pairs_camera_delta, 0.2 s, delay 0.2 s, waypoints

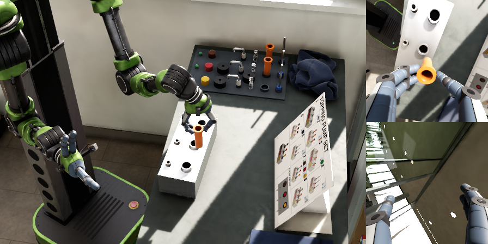R -263 102 1373, 41 -9 -91, -44 -89 -11, 126, tips 0 -75 146, 12 74 147, -12 74 147. L 53 22 1824, 3 70 72, 100 0 -4, 29, tips 0 24 144, 12 -22 146, -12 -22 146. Base. Camera 1551, -3 -70 -71

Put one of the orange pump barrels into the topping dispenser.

R: position x=+0 y=+0 z=+0 rotation rx=+0.1 ry=-0.2 rz=-0.1 thumb thumb_x=+0 thumb_y=+0 thumb_z=+0 index index_x=+0 index_y=+0 index_z=+0 middle middle_x=+0 middle_y=+0 middle_z=+0 | L: position x=-46 y=+55 z=-41 rotation rx=-0.1 ry=+6.2 rz=+6.3 grip=-14 thumb thumb_x=+0 thumb_y=-15 thumb_z=-5 index index_x=+0 index_y=+13 index_z=-4 middle middle_x=+0 middle_y=+12 middle_z=-4 | base forward=-1 left=+0 turn_left=+0.0
